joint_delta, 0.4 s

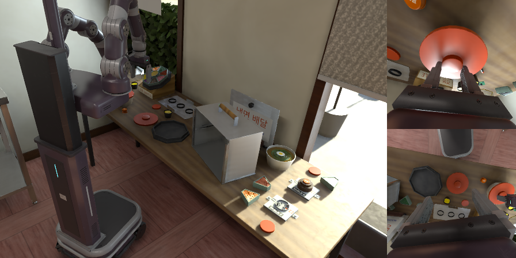R joints -16 13 8 131 0 27 16, 332 -114 307, 0 0 -100, 0 100 0, 94. L joints -2 27 78 51 -8 2 8, 501 172 92, 37 -1 -93, 3 100 0, 46. Torso joints 824. Base. Camera -884 -1068 946, 76 38 -53, 48 -88 5

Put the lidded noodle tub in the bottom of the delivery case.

R500505491505500499500500 L498429672390639433362513 B500500500
